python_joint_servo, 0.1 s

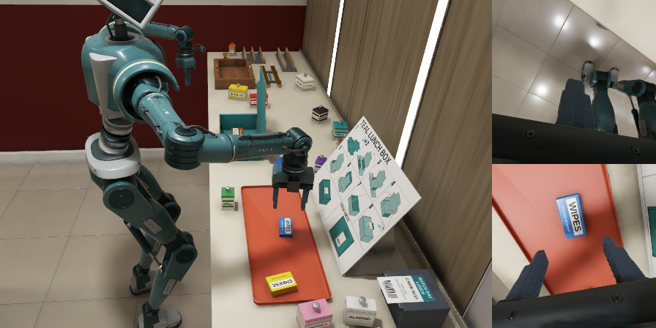R joints 62 91 -71 94 90 -82 -60, 359 -541 935, -2 0 -100, 90 -44 -2, 69. L joints 80 85 -82 131 87 -88 46, 321 332 970, 1 0 -100, 0 -100 0, 0. Torso joints 417. Base. Camera -124 -1308 1678, 34 76 -56, 92 -40 2
right.servo_j([1.082, 1.581, -1.242, 1.643, 1.565, -1.431, -1.052])
right.gripper.move(0.069)
left.servo_j([1.391, 1.481, -1.439, 2.290, 1.523, -1.537, 0.811])
left.gripper.move(0.000)
torso.move(0.417)
base.move(0.000, 0.000, 0.000)

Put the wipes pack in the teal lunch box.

right.servo_j([1.046, 1.555, -1.267, 1.639, 1.548, -1.372, -1.030])
right.gripper.move(0.064)
left.servo_j([1.391, 1.479, -1.438, 2.288, 1.523, -1.538, 0.812])
